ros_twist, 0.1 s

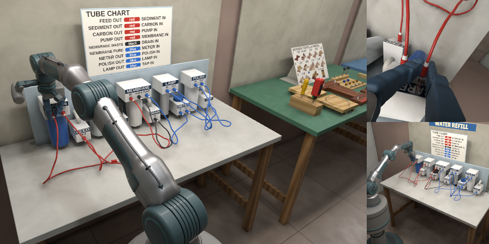R 748 292 206, 16 5 -99, -26 97 0, 11. Base. Camera -420 190 796, 80 -35 -49, -37 -93 6

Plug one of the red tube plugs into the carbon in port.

twist: {linear: {x: -0.002, y: 0.004, z: -0.004}, angular: {x: 0.00, y: 0.00, z: 0.00}}
gripper: {position: 0.027}
cmd_vel: {linear: {x: 0.005, y: 0.000}, angular: {z: 0.00}}
